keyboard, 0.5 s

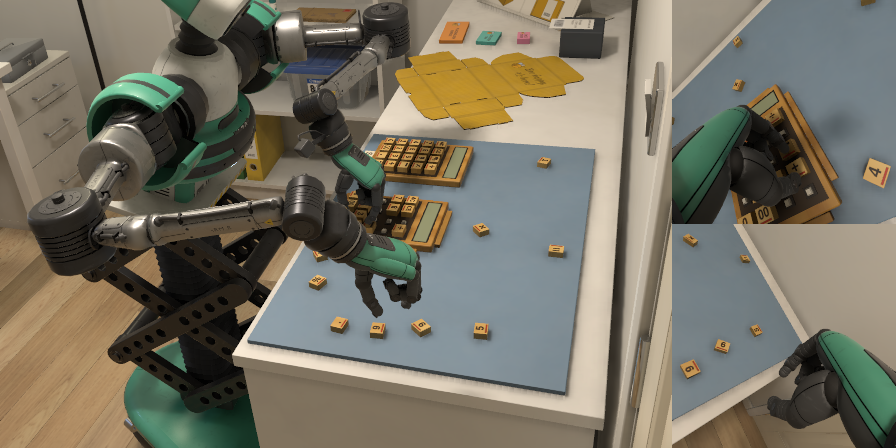R 15 692 848, 1 100 0, 97 -1 26, 15, tips 14 26 125, 15 68 125, 7 44 74, -10 40 66, -21 39 59. L -29 785 1229, -17 98 5, -93 -18 31, 15, tips 15 -25 124, 15 -68 126, 6 -44 74, -10 -40 65, -22 -40 58. Base. Camera 844, -5 55 84, 100 9 0

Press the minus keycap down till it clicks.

R> x1 L> f14 index -1 -2 0 ring 0 0 1 little 1 1 1
